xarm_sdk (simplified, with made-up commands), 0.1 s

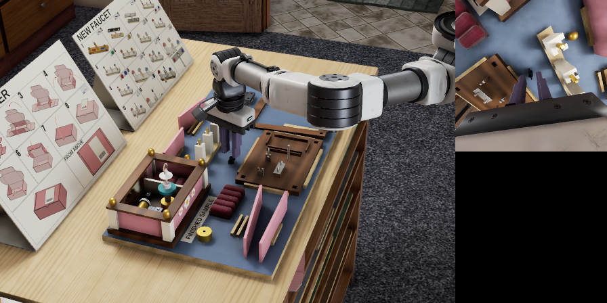R 691 170 53, 0 0 -100, 99 -13 0, 21. Base. Camera -72 1401 1060, 44 -69 -57, -86 -52 -2
arm.set_servo_cartesian([690.9, 170.0, 53.0, -180.0, 0.1, 82.3])
arm.set_gripper_position(164)
base.move(0.0, 0.0, 0.0)

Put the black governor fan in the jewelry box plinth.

arm.set_servo_cartesian([690.8, 169.9, 51.3, -180.0, 0.1, 82.3])
